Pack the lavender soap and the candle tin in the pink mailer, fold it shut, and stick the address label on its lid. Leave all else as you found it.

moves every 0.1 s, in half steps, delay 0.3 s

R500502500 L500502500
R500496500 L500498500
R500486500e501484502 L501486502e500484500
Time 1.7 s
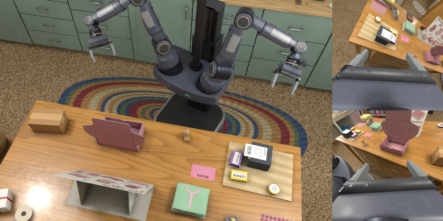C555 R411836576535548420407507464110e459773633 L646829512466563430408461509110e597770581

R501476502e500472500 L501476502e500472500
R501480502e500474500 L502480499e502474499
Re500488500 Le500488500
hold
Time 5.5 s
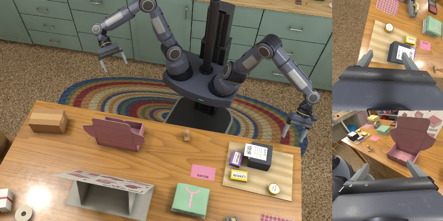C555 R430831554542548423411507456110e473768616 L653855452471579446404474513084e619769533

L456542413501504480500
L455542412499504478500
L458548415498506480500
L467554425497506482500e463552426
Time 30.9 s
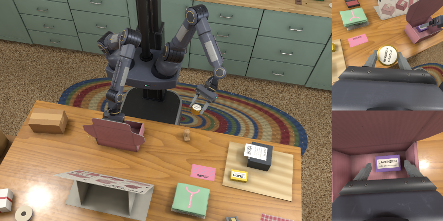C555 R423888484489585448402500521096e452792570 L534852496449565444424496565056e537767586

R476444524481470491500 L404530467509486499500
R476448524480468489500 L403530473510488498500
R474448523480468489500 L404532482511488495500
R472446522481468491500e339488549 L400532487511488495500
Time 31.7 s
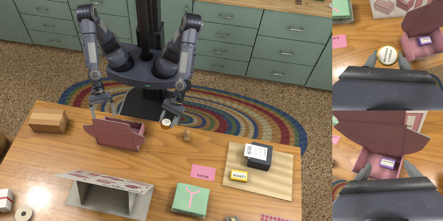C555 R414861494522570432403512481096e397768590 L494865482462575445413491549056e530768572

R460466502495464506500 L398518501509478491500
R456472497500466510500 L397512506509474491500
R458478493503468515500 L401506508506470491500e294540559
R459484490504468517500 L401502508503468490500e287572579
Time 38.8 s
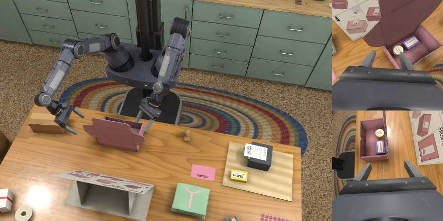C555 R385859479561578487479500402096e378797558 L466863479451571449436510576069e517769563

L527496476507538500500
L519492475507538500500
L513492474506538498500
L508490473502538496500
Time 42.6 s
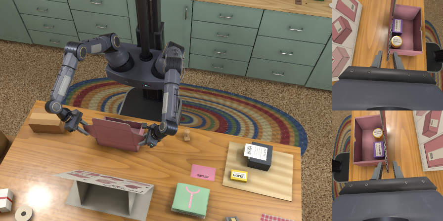C555 R395870476561578487479500402030e381799555 L465871461438578513520500598030e507799528

R501500502500500500470 L500500503499500498470
hold
hold
L501502502
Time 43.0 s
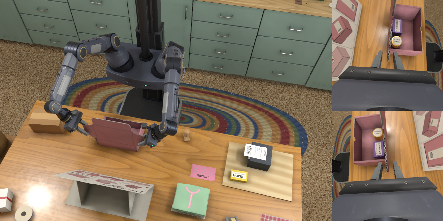C555 R394870476561578487479500402030e381799555 L465871461438578513520500598030e507799528

hold
hold
R501502504499502498500 L501502504500498500500
R503502508500512500500 L502502506501488502500
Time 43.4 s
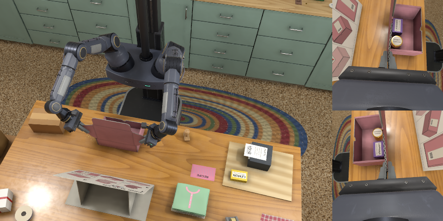C555 R394870476561578487479500402002e381799555 L464871461439578513520500598002e507799528

R504502509500522500500 L501502509501478502500
R505502511500530500500 L501502512500470500500
R506502513500536500500 L500502514500464500500
R506502513500538500500 L499502516500462500500
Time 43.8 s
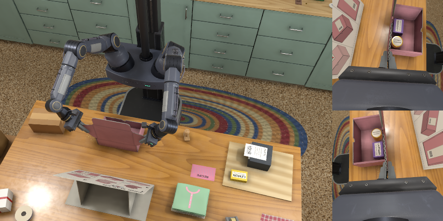C555 R395870477560578483473500404002e381797556 L465871462438578509515500599002e507797529

R508502511500536500500 L498502514500464500500
R508502511500538500500 L496502515500464500500
R511502512500538500500 L496502515500462500500
R511502512500538500500 L495502513500462500500
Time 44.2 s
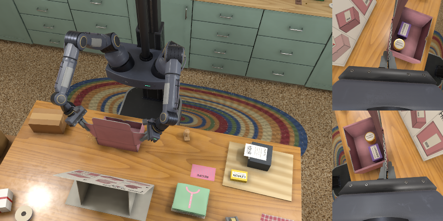C555 R395870479554578468450500414002e382789563 L465871464438578493489500599002e508788536

R511502509500536500500 L494502512500464500500
R511502509500538500500 L492502513500462500500
R513502508500538500500 L492502513500462500500
R514502510497536500500 L492502513498464501500
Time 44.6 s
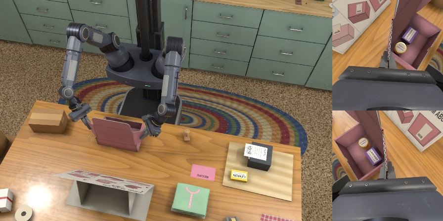C555 R397870481543577454428500431002e386781570 L464871467442578476462501593002e508781544

R514502510497536500500 L490502514497464502500
R514502510496536501500 L490504514497464502500
R515504507494536499500 L489504512495464503500
R515504507494536499500 L489504512493464505500
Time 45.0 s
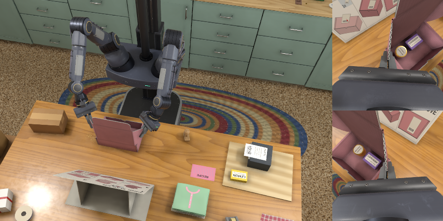C555 R399871483531577444413499451002e390776576 L463871469449577462441501581002e507776550

R515504507492536499500 L489504512493466505500
R515506507492534499500 L489506512493466505500
R515506507490534497500 L489508512492466506500
R515508507489532498500 L489508512490468507500
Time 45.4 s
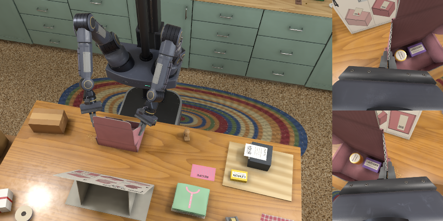C555 R402871485512574434402497480002e394773579 L461871472462574444419503558002e505773555

R515508507486532498500 L491510511489468508500
R513512508482530498500 L492512513484470509500
R511514509477526499500 L493514515480474509500
R510518510473520500500 L496518512475480510500
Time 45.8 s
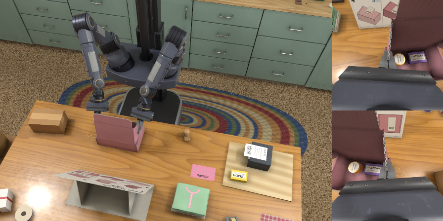C555 R405872486494568427400498506002e393773579 L459872474476568431406502535002e511774553

R508520511468514503500 L499520513469486512500
R505522511466508504500 L501522512465492510500
R504522512465504505500 L501522512466496507500
R501524512464500508500 L502524510465500505500
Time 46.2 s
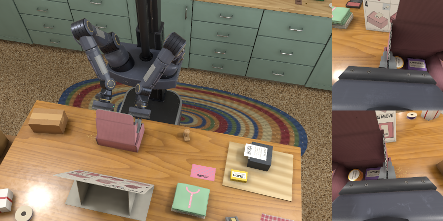C555 R407874488480553418403501524002e391778572 L458874477484553417402499518002e509779546

R502524510467496509500e504568439 L502524510465502505500
R501520509471496508500e489568449 L503520508471502503500e478562454
R502514506480496507500e479558463 L502514506480502502500e496554463
R501508504488498504500e483532480 L501508504488502501500e505530479
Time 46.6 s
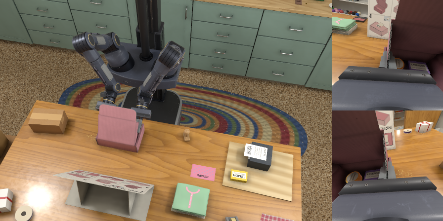C555 R408878490476532408403503526002e393789559 L458878479484532407401497516002e503790535

hold
R501502502
hold
R501502502500498500540 L500502500
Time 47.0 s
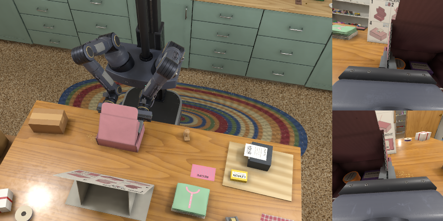C555 R408881491477515404403503524002e390801550 L458881480482515403402497518002e500801527

R501502502500498500540
R501502502500500500540
R501502502500500500540
R501502502500498500540
R498502501500500500531
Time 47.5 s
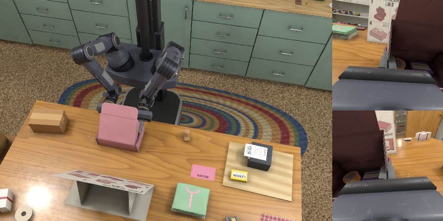C555 R408881491477516404403502523002e390801551 L458881481482516403402497518002e500801527

hold
R500500500
R502500506
R507496534e481504504
